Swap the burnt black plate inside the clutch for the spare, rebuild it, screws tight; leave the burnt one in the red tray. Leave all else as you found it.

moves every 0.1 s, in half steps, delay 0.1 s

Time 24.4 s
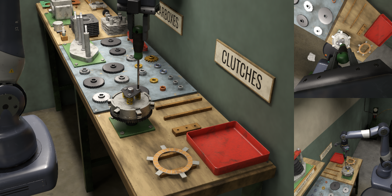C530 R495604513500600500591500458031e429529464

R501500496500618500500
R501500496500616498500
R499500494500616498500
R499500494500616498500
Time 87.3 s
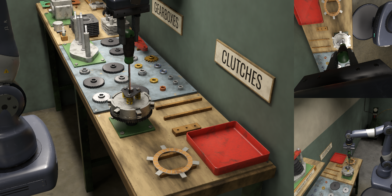C530 R488603504500600500411500454031e420527457

R498500502500608500500
R498506500500568500500
R498512498500516500500
R500508498500454500500
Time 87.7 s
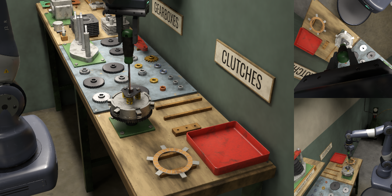C530 R487603505500600500403500525031e420527457

R503504496500406500500
R503504496500384500500
R505504497500380500500
R504504499500380500500
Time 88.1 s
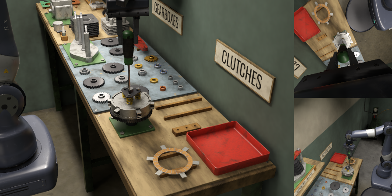C530 R488604504500600500405500470031e421527457

R504504499500378500500
R504504499500378500500
R504504499500380500500
R504504501500378500500
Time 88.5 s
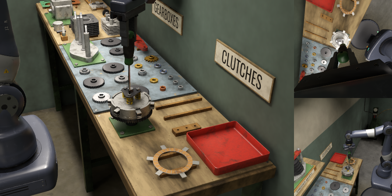C530 R488604504500600500463500407031e421527458

R504504501500380500500
R504504501500380500500
R502504502500380500500
R502504502500380500500
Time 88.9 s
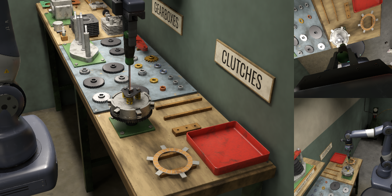C530 R489604505500600500550500413031e422527458

R500504502500380500500
R500504502500378500500
R500504500500380500500
R500504500502380500500
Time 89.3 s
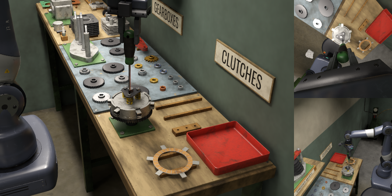C530 R489604506500600500599500484031e422527458

R498504500502380500500
R498504500500378498500
R496504499500378498500
R498504498500380500500
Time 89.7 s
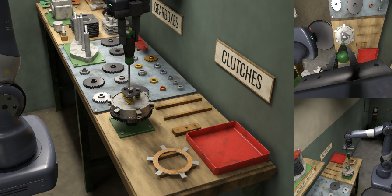C530 R488604506500600500574500567031e422527458

R498504498500388500500
R500504498500430500500
R500504498500472498500
hold
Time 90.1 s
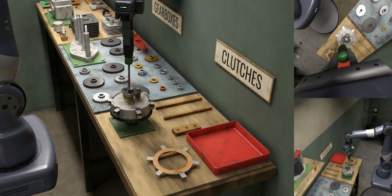C530 R487604506500600499510501600031e421527458

hold
R502496498500506500500
R502488498500520500500
R502488500500558498500
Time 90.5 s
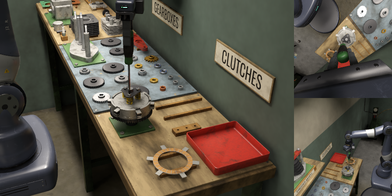C530 R487603506500600500509500600031e421527458

R502494500500594498500
R502498498500612498500
R504498499500616498500
R504498499500616500500
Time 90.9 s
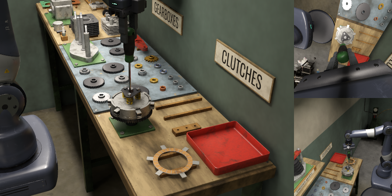C530 R488602506500600500566500576031e421527458

R502500498500616500500
R501500496500616500500
R501500496500616498500
R503500496498616498500
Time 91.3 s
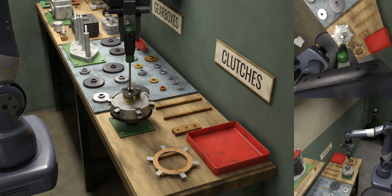C530 R489602506500600500600500509031e422527458

R501498496500618500500
R501498494500616500500
R499500494500618498500
R499500496500616498500
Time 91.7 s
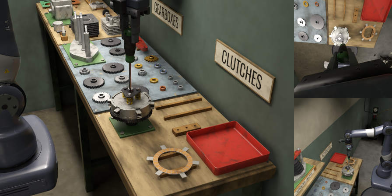C530 R489602505500600500570500429031e422527458

R497498495500616500500
R497498495500616500500
R496500497500616498500
R496500497500616498500
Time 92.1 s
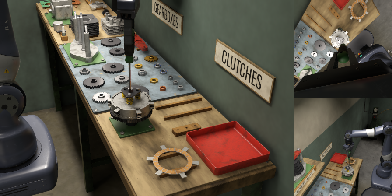C530 R489602504500600500479500402031e421527458

R496498497500618498500
R496498499500618500500
R496500499500616500500
R498500500500616498500
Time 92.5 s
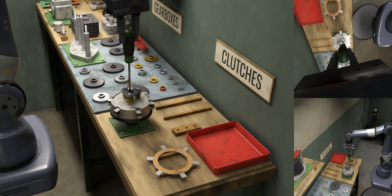C530 R488602504500600500411500454031e420527457

R498500502500608498500
R498506500500568500500
R498512498500516500500
R500508498500454500500
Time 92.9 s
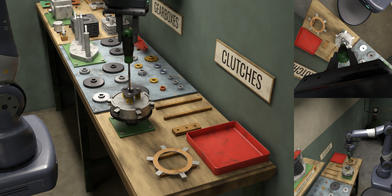C530 R487603505500600500403500525031e420527457

R503506496500406500500
R505502497500384500500
R505502497500380500500
R504502499500380500500
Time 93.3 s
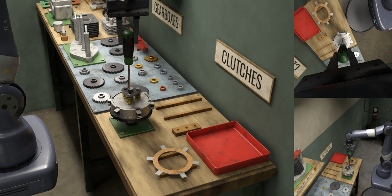C530 R488604504500600500405500470031e421527457

R504502499500380500500
R504502499500380500500
R504502499500380500500
R504502501500380500500
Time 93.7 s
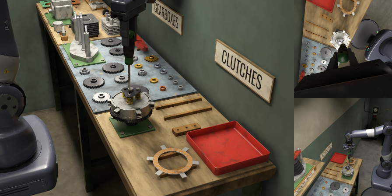C530 R488604504500600500464500407031e421527458

R504502501500380500500
R502502500500380500500
R502502500500380498500
R502502502500380498500
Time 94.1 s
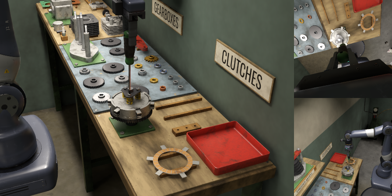C530 R489604505499600500550500413031e422527458

R502502502500378500500
R500502502500380500500
R500502502500380498500
R498502500500380498500
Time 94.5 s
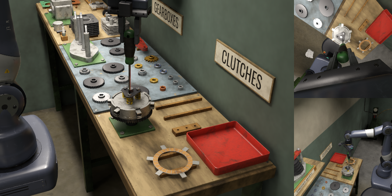C530 R489604505499600500597501474031e422527458

R498502500502380500500
R498502500502382500500
R498502500500380500500
R498502500500380500500
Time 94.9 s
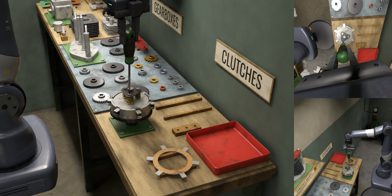C530 R488604506500600500574500567031e422527458

R498502498502390500500
R498494498502436498500
R500488498500494498500
R502488500500552498500
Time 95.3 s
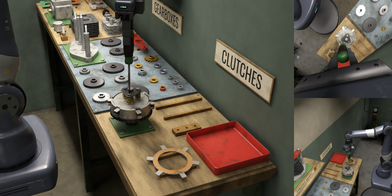C530 R487603506500600500512500599031e421527458

R504494501500594500500
R504498499500614500500
R502500498500618498500
R502500498500616498500
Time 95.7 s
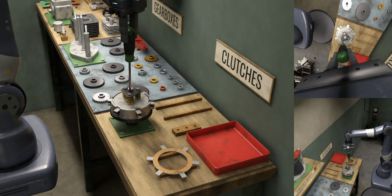C530 R488602506500600500565500576031e421527458

R502498498500616500500
R503498496500616500500
R501500494498616498500
R501500494498616498500
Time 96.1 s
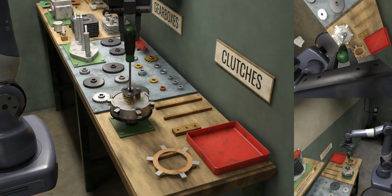C530 R489602506500600500600500498031e422527458

R501500496500618500500
R501498496500616500500
R499498496500616498500
R499500496500616498500
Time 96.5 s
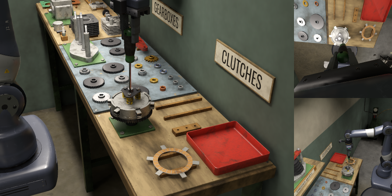C530 R489602505500600500562500422031e422527458

R499500496500618498500
R499500496500618498500
R497498495500616498500
R496498497500616500500
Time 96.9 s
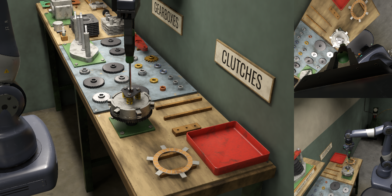C530 R489602504500600500479500402031e421527458

R496498497500618500500
R496500499500618498500
R496498499500618498500
R496498501500616498500
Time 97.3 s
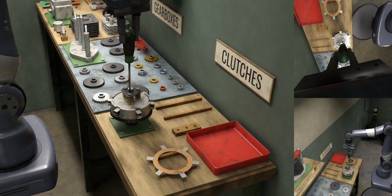C530 R488602504500600500411500454031e420527457

R498500502500608498500
R498500500500568500500
R498498498500524500500
hold
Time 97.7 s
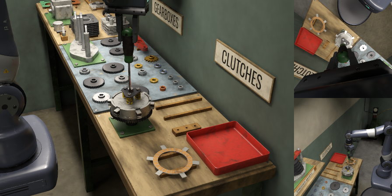C530 R487602505500600500403500525031e420527457

R500500500500500500500
R500500500
hold
R500504498
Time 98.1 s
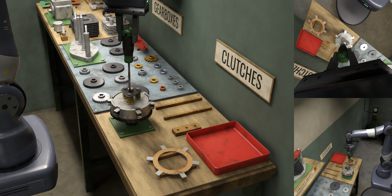C530 R487602505500600500404500527031e420527457

R502512500500492500500
R502510498500450502500
R502504498500406500500
R503502496502386500500
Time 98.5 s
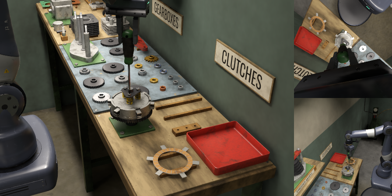C530 R488604505500600500402500520031e421527458

R503502496502382500500
R503502496500382500500
R502502498500382500500
R504502499500382500500
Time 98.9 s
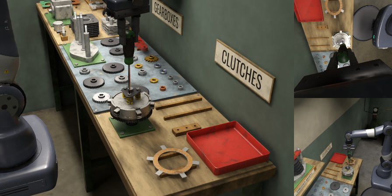C530 R488603505500600500420500440031e421527458

R504502499500380500500
R504502499500380500500
R504502501500380500500
R502502500500380500500
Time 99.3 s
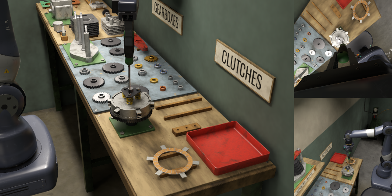C530 R489603505499600500508500400031e422527458

R502502500502382500500
R502502500502380500500
R502502502500382500500
R500502502500382498500
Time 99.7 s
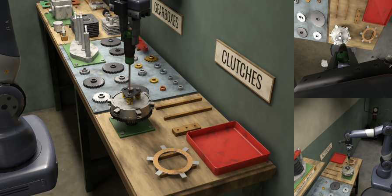C530 R489603505499600500583501444031e422527458

R500502500502380498500
R500502500502380500500
R500502500502380500500
R498502500502380498500
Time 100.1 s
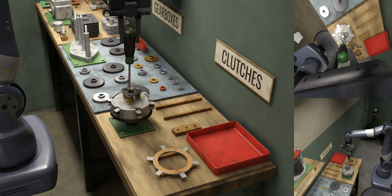C530 R488603506499600500596501528031e422527458

R498502500502382498500
R498502500502380500500
R500502500502388500500
R500494500502438498500
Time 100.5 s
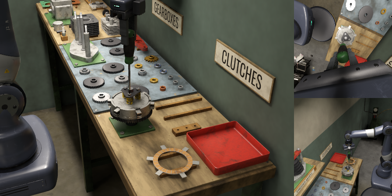C530 R488603506499600500537501593031e422527458

R500488500500494498500
R502488500500552498500
R502494498500594498500
R502498498500614500500
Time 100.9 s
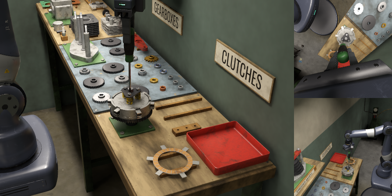C530 R488602506500600500520500598031e421527458

R502498498500616500500
R502500498498616500500
R501500496498616500500
R501500496500616498500
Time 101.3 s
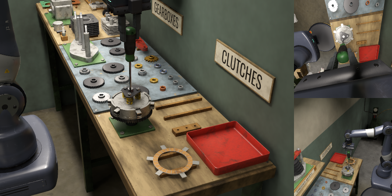C530 R489602506500600500591500541031e422527458

R501498496500616498500
R501498496500616500500
R501500496500616500500
R501500496498616500500
